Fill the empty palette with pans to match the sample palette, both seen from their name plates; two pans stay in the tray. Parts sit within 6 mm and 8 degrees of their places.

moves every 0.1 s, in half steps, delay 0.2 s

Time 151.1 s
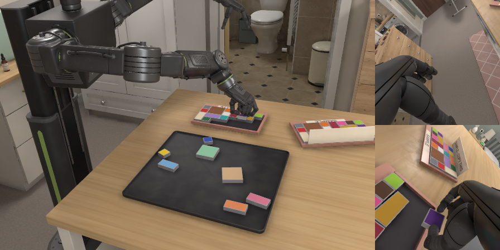C530 R538645518499600500592501461013t513521591i514556592m505537553r492536548l482535543e464581478 L538598612500600501400500503080t513510603i518411604m503410605r489410602l476412586e459564664

R529528520
hold
hold
R499502498
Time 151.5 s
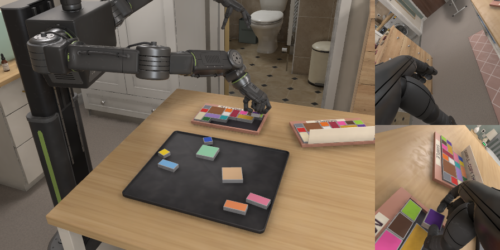C530 R547649525499600500592501460013t513521591i514556592m505537553r492536548l482535543e467586488 L538598612500600501400500503080t513510603i518411604m503410605r489410602l476412586e459564664

hold
hold
R499500498
R501502497
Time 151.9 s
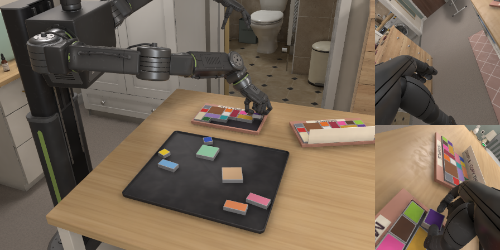C530 R547650525500600500592500460013t513521591i514556592m505537553r492536548l482535543e467586488 L538598612500600500400500503080t513510603i518411604m503410605r489410602l476412586e459564664

R497506499
R496512499
R494518500
R496522499
